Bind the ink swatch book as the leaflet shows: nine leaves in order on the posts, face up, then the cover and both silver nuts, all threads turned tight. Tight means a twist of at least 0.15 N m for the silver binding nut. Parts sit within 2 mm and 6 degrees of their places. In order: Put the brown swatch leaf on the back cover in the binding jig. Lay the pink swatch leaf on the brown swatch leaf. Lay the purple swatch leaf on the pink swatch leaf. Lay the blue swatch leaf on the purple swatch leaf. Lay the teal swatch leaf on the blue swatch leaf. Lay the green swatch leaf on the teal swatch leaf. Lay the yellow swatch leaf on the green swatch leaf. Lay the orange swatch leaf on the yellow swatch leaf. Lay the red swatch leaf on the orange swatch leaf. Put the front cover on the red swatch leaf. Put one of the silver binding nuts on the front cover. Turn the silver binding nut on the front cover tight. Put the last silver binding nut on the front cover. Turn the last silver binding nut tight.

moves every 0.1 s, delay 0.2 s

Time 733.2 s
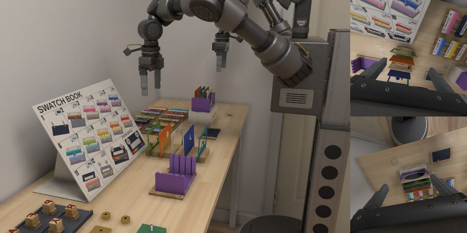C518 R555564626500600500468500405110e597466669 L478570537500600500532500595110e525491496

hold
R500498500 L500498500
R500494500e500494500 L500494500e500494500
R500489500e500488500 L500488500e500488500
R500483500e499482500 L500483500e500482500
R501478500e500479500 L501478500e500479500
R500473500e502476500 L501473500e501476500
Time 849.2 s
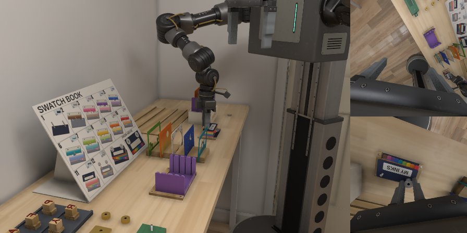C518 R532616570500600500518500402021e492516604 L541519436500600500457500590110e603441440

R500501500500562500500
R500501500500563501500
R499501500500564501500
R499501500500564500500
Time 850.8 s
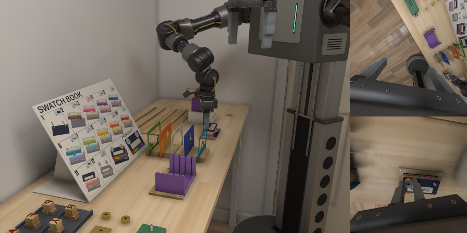C518 R532616570500600500498500600021e493523610 L541520436500600500456500590110e603441440

R500501500500564500500e500500500
R499501500500564500500
R500501500500563500500e500500499
R500501500500564500500e499496497
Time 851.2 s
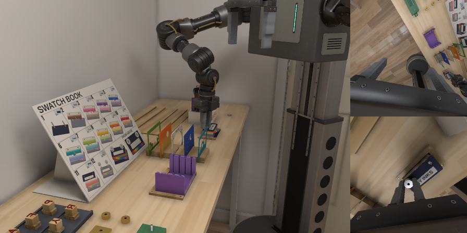C518 R532616570500600500583500556021e493523610 L541519436500600500457500590110e603441440

R500501500500563500500
R500501500500559500500
R500501500500538500500
R500501500500516500500
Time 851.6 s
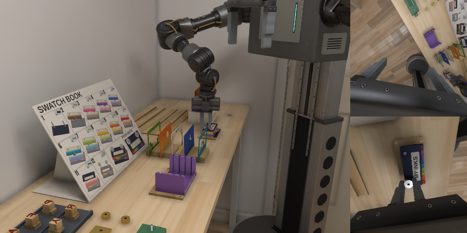C518 R532616570500600500596500471021e493523609 L541519436500600500457500590110e603441440

hold
hold
R500500500500493499510
R500499500500483499500e499495498
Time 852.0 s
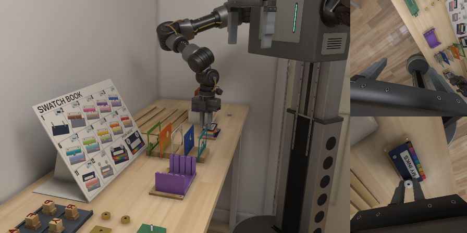C518 R532617570500600500586500449021e494524610 L541519436500600500457500590110e603441440

R500499500500465500500
R500499500500448500500
R500499500500438500500e499492494
R500499500500436500500
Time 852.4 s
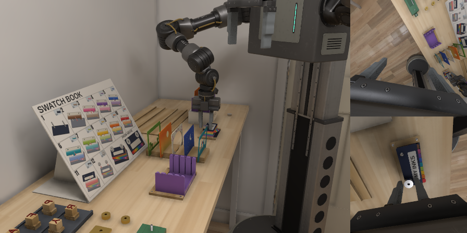C518 R532616570500600500598500480031e493523609 L541520436500600500457500590110e603441440

R500500500500437500500
R500500500500436500500
R500500500500436500500e498492495
R500500500500436499500
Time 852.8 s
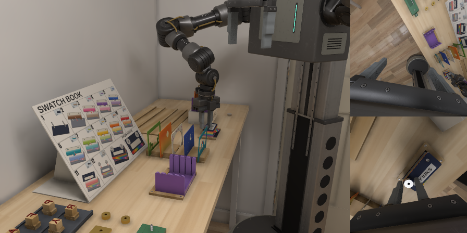C518 R532616570500600500577500564031e493520607 L541519436500600500457500590110e603441440

R500500501500436500500
R500499500499436500500e500492495
R500500500500437500500
R500500500500437500500
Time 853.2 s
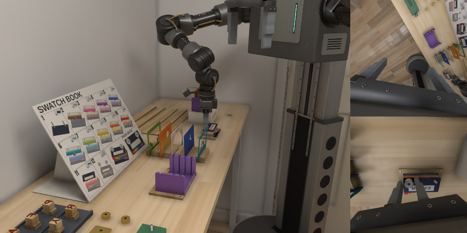C518 R532616570500600500497500600031e492517605 L541519436500600500456500590110e603441440

R500500500500436500500e498492496
R500499500500436499500
R500500500500436499500
R500500500500437500500e499501502
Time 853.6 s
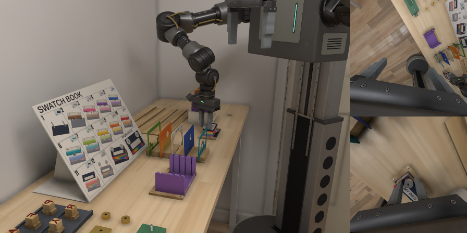C518 R532616569500600500420500561031e492514603 L541520436500600500457500590110e603441440

R500500501500437500500
R501500501500436500500
R500500500499437500500
R500500499500436499500e500502502
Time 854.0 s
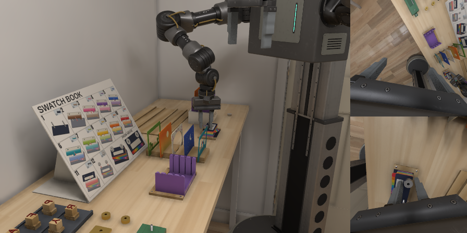C518 R532616570500600501403500476031e492513602 L541519436500600500457500590110e603441440

R500500500500436500500
R500500500500437500500
R500500500500439500500
R500500500500445500495
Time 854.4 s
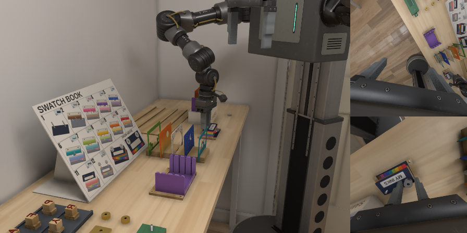C518 R532616570500600500458500409031e492513602 L541519436500600500457500590110e603441440

R500500500500463499500
R500500500500481499495
R500500501500493500500
R500500500500498500495
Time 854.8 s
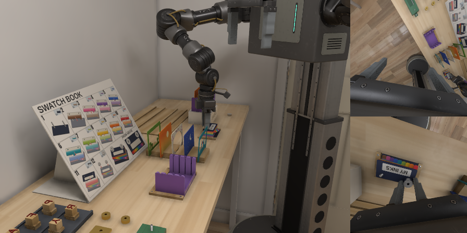C518 R532616569500600500522500402022e492511601 L541520436500600500457500590110e603441440

hold
R500500500500501500495
hold
R500500500500500500505
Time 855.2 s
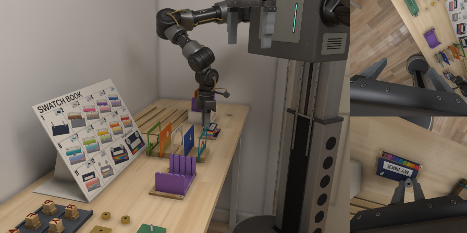C518 R532616570500600500525500403021e492511601 L541519436500600500457500590110e603441440

R500500500500500500500
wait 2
R500500500500508500500
R500500500500519500500
R500500500500537500500
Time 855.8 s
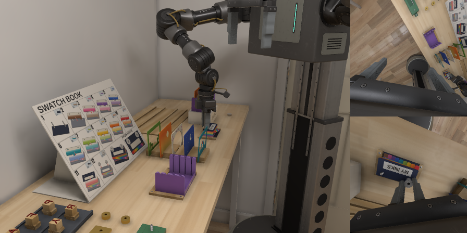C518 R532616570500600500524500403021e492511601 L541519436500600500457500590110e603441440

R500500500500553501500
R500500500500562501500e501507503
R500500500500563500500
R500500499500563500500
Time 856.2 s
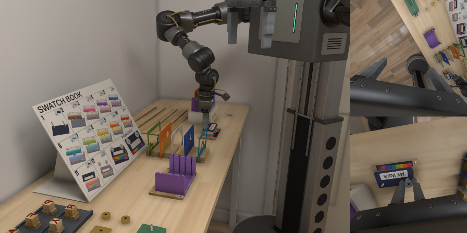C518 R532616570500600500467500406021e492513603 L541519436500600500457500590110e603441440

R500500499500564500500
R500500499500564501500e501507503
R500500499500563501500
R500500499500563501500
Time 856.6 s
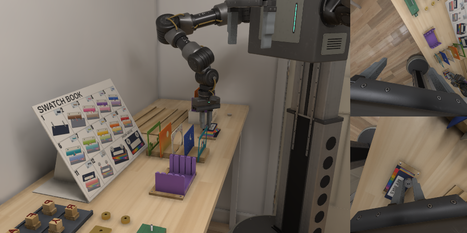C518 R532616570501600500406501467021e492516605 L541519436500600500457500590110e603441440

R500500499500564500500e500506506
R500500499500563500500
R499500499500563501500
R500500499500564501500e500506505
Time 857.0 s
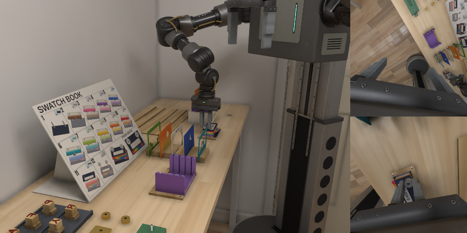C518 R532616570501600501415500552021e493519607 L541519436500600500457500590110e603441440

R499500500500563501500
R499500500500563501500
R499500500500563500500e502506504
R500500500500564500500e501503502
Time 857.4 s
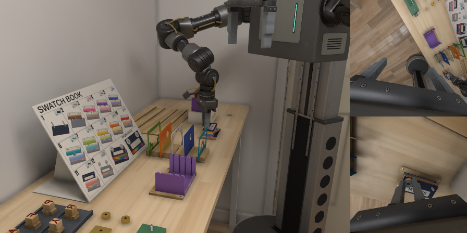C518 R532616570500600500486500599021e493522609 L541519436500600500457500590110e603441440

R500500500500563500500e499495497
R500500500500563501500
R500500500501563500500e500500499
R500500500500563500500
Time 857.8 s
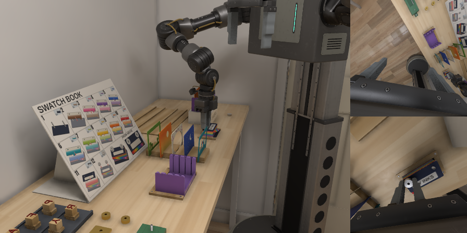C518 R532616570500600500569500572021e493523610 L541519436500600500457500590110e603441440

R500500500500563500500e499498500
R500500500500564500500e499495497
R500500500500559500500
R500500500500539500500
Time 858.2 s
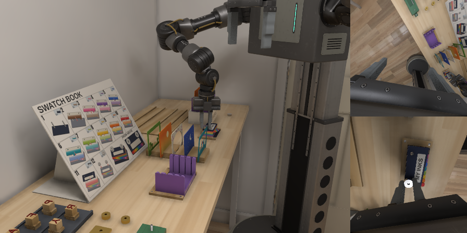C518 R532616569500600500600500492021e493523609 L541519436500600500457500590110e603441440

hold
hold
hold
R501500500500493500510
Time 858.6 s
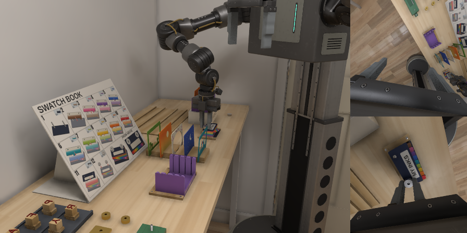C518 R532616570500600500586500449021e493523609 L541519436500600500457500590110e603441440

R501500500500484500500
R500500500500465499500e498494498
R500500500500448499500
R500499500500439500500
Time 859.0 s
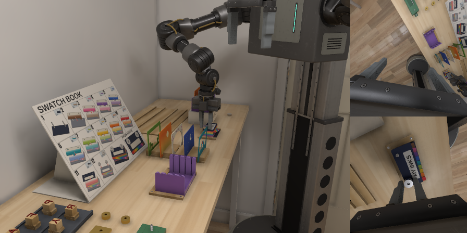C518 R532617570500600500593500463031e493523609 L541520436500600500457500590110e603441440

R501499500500437500500e499492494
R500500500500436500500
R500500501500436500500
R500500501500436500500e499493495
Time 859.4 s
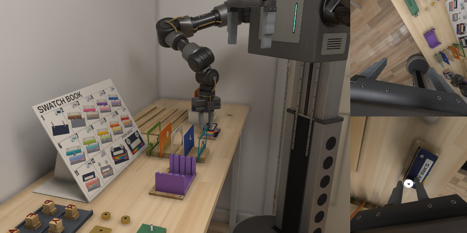C518 R532616569500600500589500545031e493520607 L541519436500600500457500590110e603441440

R500500501500436500500
R500500500500437499500e499491494
R500500500500436499500
R500499499499437500500
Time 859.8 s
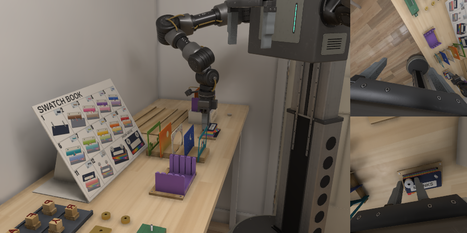C518 R532617570500600500520500598031e493517605 L541520436500600500456500590110e603441440

R500500500499436500500e500492494
R500500500500436500500
R500500500500436500500
R500499500500437500500e500503503
